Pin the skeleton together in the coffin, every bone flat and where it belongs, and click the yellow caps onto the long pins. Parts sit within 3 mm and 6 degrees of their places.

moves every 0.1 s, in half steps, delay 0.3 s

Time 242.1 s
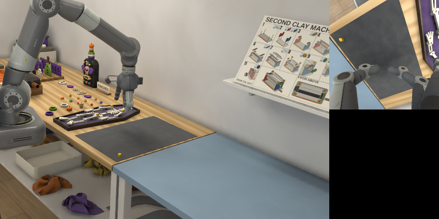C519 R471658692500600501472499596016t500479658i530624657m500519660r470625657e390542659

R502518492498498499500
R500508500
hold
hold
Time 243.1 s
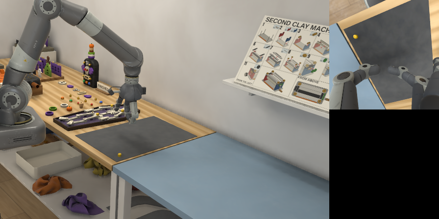C519 R474664681500600500465500594016t500479658i530624657m500519660r470625657e393543657

R483520422
R479526407
R479530403
R481536417
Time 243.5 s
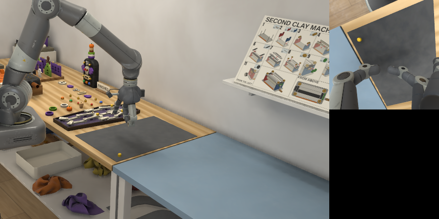C519 R473666675500600500465500594016t500479658i530624657m500519660r470625657e392543656

R486540439
R493534465
R496524485
R499514497
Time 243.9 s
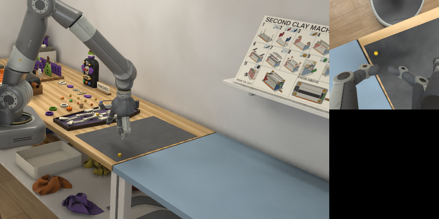C519 R468674653500600500465500594016t500479658i530624657m500519660r470625657e392543651

R500508500
hold
hold
hold
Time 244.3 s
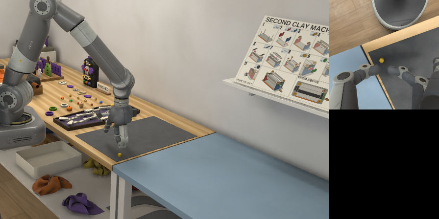C519 R467679650500600500465500594016t500479658i530624657m500519660r470625657e394543650

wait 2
R502516496
R504532493
R502540492
R501538494
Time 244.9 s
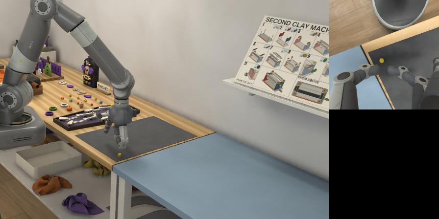C519 R467679650500600500465500594016t500479658i530624657m500519660r470625657e394543650

R500528496
R501516498
R500508500
hold
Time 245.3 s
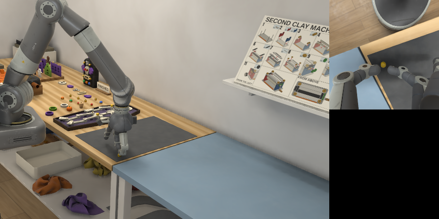C519 R468687648500600500465500594016t500479658i530624657m500519660r470625657e400546649

hold
Rt500504500m500496500
Rt500505500m500495500
Rt500505500m500495500
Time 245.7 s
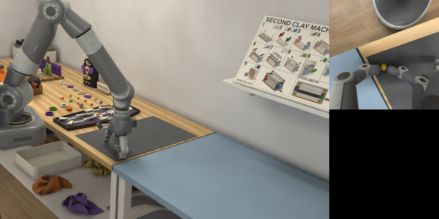C519 R468690648500600500465500594016t500479658i530624657m500519660r470625657e402547649

Rt500504500m500495500
Rt500504500m500495500
Rt500500499i500499502m500497498r500498501
R500500500i500496504r500494505
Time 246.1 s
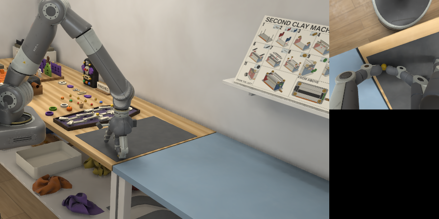C519 R468690648500600500465500594007t500483658i530624657m500514660r470625657e402547649

R500492500i500493506r500493506
R500480500t500503499i500493506m500497499
R500466500t500503499i500493505r500493505
R500456500i500494504r500493505
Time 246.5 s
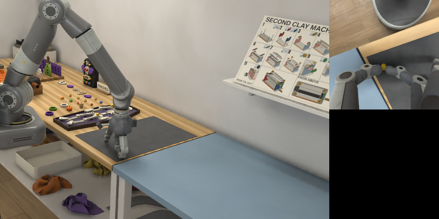C519 R468689648500600500465500594007t500482658i530622659m500513660r470621660e402547649

R500454500
R500460500i500497502m500496498
R500478500
R500494500
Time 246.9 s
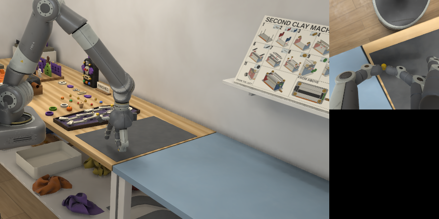C519 R468681648501600500465500594007t500483658i530613666m500514660r470613666e397544649

hold
hold
R496488507
R490474520
R477472551500498500500
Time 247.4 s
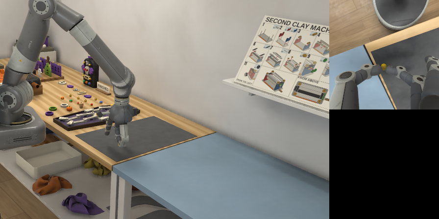C519 R468677648500600500465500594007t500483658i530611667m500514660r470611667e393543650

R464478581500496500500
R457486599499496502500
R453494608499496502500
R454500611500496500500
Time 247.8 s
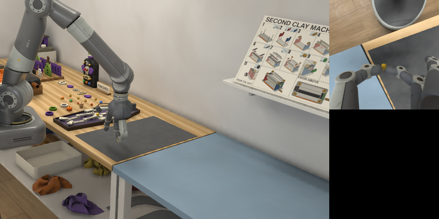C519 R465673654500600500465500594007t500483658i530611667m500514660r470611667e388541651

R452502610502496501500
R453500608502496501500
R453500608502496501500
R452500610502496501500
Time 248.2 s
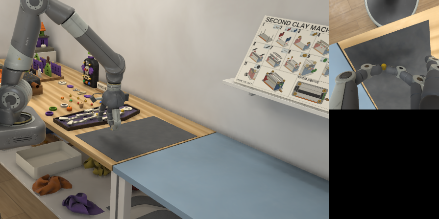C519 R455671677500600499462501593007t500483658i530611667m500514660r470611667e381540656

R452500610502496501500
R452500610502494501500
R452500610
R453500608502496501500
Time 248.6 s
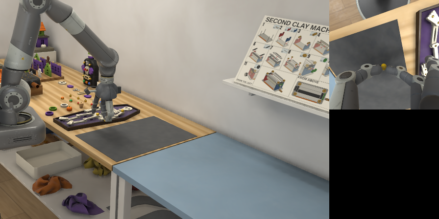C519 R443671705500600499459501591007t500483658i530611667m500514660r470611667e380540662

R455500609502496501500
R454502611502496501500
R454508607502496501500
R459522591503496499500
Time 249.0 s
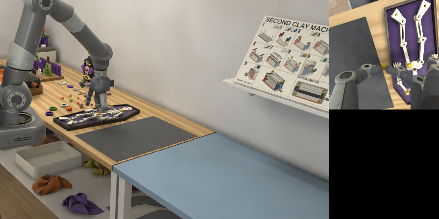C519 R432671729500600499456501590007t500483658i530611667m500514660r470611667e385542670

R470536570503496499500
R482538540
R495532515
R502518501
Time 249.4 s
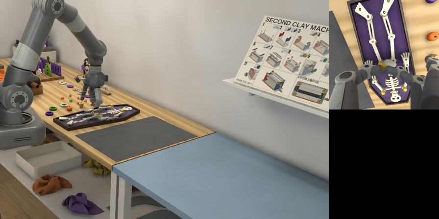C519 R423675751500600499454501589007t500483658i530611667m500514660r470611667e391547681

R501508498
R500504500
hold
hold
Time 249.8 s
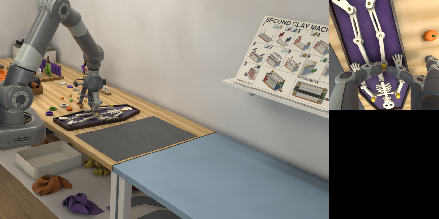C519 R421680755500600500453500588007t500483658i530611667m500514660r470611667e393549684

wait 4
R501502498
R501506498
R500508500
R500506500
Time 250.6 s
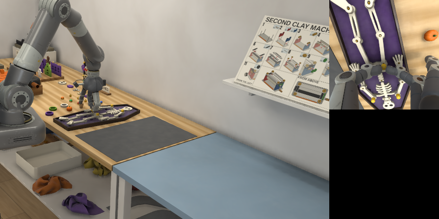C519 R421681755500600500453500588007t500483658i530611667m500514660r470611667e393549684

R500504500
R500504500
R500504500
hold
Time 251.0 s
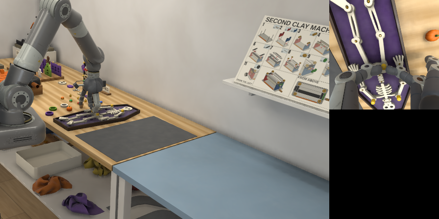C519 R421683755500600500453500588007t500483658i530611667m500514660r470611667e393549685

hold
Rt500502499i500499501m500497499
Rt500501500i500499500m500499500
Rt500499500i500500499m500501500
Rt500497500i500501499m500502500
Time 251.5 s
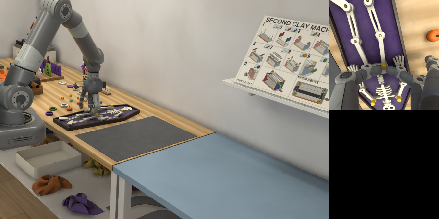C519 R421683755500600500453500588007t500483658i530611667m500514660r470611667e394550685

Rm500503500
Ri500503499m500503500r500502498
Ri500507495r500508494
Ri500509493r500510492
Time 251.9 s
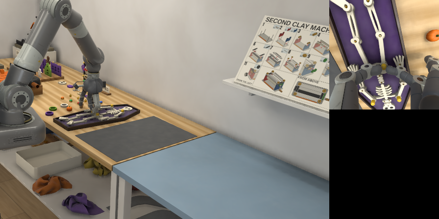C519 R421683755500600500453500588010t500482658i530611667m500515661r470611667e394550685

R500498500i500509493r500509494
R498492499r500506495
R498488499t500505500i500504497m500495500r500504497
R498490499m500494500
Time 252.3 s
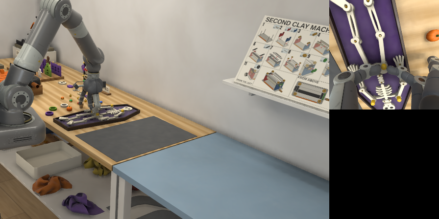C519 R421683755500600500453500588013t500480658i530619661m500517661r470619661e394550685

R500494500t500505500i500501499
Rt500504499m500494499
R501502498t500504500m500494500
R500506500t500504500m500496500
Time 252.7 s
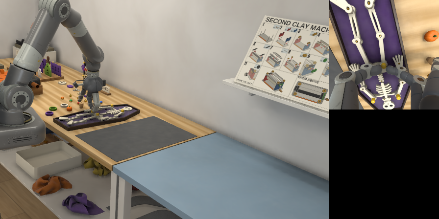C519 R421681755500600500453500588005t500484658i530625657m500513661r470625657e393549684

R500508500t500504500
R500512500t500500499m500497498
R500518500t500502498i500497503m500494497r500498502
R500526500t500503498i500493506m500492496r500494505
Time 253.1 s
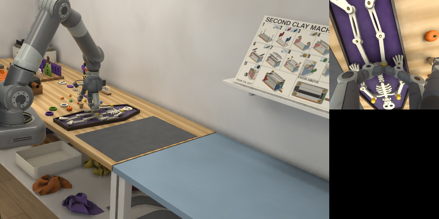C519 R421682755500600500453500588000t500488658i530625657m500508661r470625657e393549684

R498528499t500504499i500493506m500492497r500492507
R499530497i500492506r500492506
R501532498i500492506r500492506
Ri500492506r500492506
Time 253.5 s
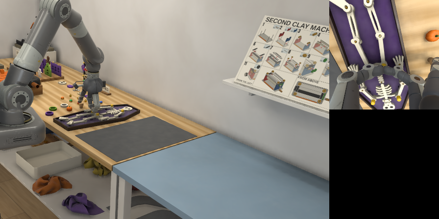C519 R421683755500600500453500588000t500488655i530622659m500507658r470623659e394549685

Ri500492505r500492505
R499520497i500492505r500492505
R499510497i500492505
R499502497i500492505r500494504
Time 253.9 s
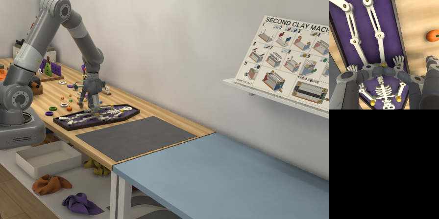C519 R421683755501600501453500588000t500488654i530612667m500507656r470613667e394550685

R501494498i500494503m500493499
R501492498t500501500i500503498m500497499r500502499
R500494500t500496500i500514491m500505500r500515490
Rt500493501i500516490m500510501r500516488
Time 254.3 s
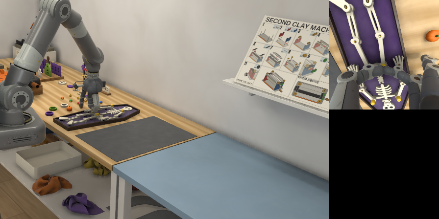C519 R421683755500600500453500588000t500488656i530603673m500506658r470604672e393549685

R500502500i500516489r500512491
R500506500i500513490m500506501r500505496
R500510500r500505496
R500508500r500505496
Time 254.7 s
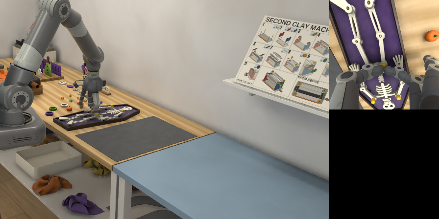C519 R421682755500600500453500588005t500484657i530614666m500513660r470615665e393549684

R500506500r500505496
Rr500505496
Rr500505496
Rt500505500m500495500
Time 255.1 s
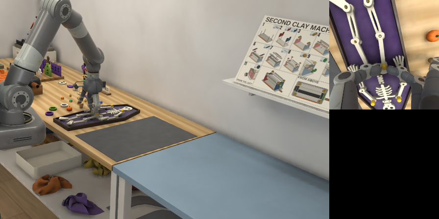C519 R421683755500600500453500588012t500481658i530623658m500516660r470619662e394550685

Rr500502498
Rt500505500m500495500
Rt500500499m500498498
Rt500502498i500499500m500495497r500500499
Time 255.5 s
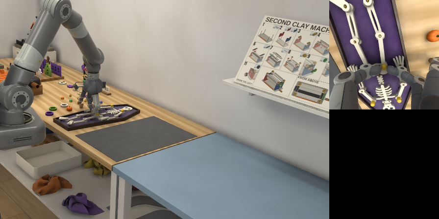C519 R421684755500600500453500588008t500483658i530623658m500515661r470623659e394550685

Rt500504497i500495504m500492495r500496503
Ri500492507r500493506
R500498500t500505497i500493505m500492496r500494505
R500494500i500494504r500495503
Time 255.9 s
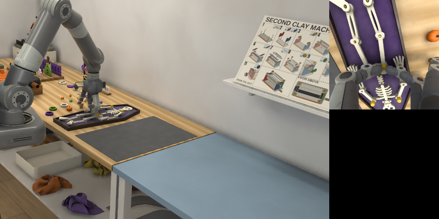C519 R421684755500600500453500588007t500483658i530619662m500514660r470618663e394550685

Ri500495504r500495503
Rt500506497i500492505m500491495r500497502
hold
hold
